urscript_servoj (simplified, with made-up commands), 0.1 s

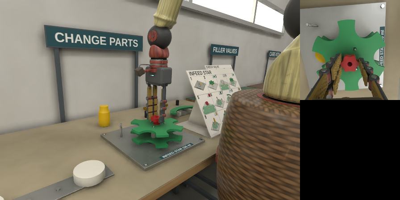R joints 10 5 43 111 0 20 107, 427 -67 928, 0 0 -100, -89 45 0, 40. Torso joints 310. Base. Camera 182 525 1140, 41 -88 -23, -90 -43 2
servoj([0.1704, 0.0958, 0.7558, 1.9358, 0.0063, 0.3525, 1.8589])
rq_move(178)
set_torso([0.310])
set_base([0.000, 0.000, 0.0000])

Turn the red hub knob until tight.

servoj([0.1692, 0.0994, 0.7545, 1.9331, 0.0064, 0.3535, 2.3657])
rq_move(193)
